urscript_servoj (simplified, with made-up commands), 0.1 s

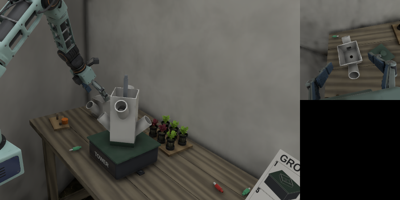R joints -6 43 21 100 -79 27 94, 655 176 131, 55 -4 -84, -11 -99 -2, 125. Torso joints 332. Base. Camera -216 -713 653, 76 51 -40, 58 -81 7
servoj([-0.1001, 0.7547, 0.3738, 1.7442, -1.3772, 0.4695, 1.6347])
rq_move(23)
set_torso([0.332])
set_base([0.000, 0.000, 0.0000])

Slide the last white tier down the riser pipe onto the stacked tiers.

servoj([-0.1125, 0.8181, 0.3475, 1.6898, -1.4047, 0.4532, 1.6470])
set_base([0.000, 0.000, -0.0002])
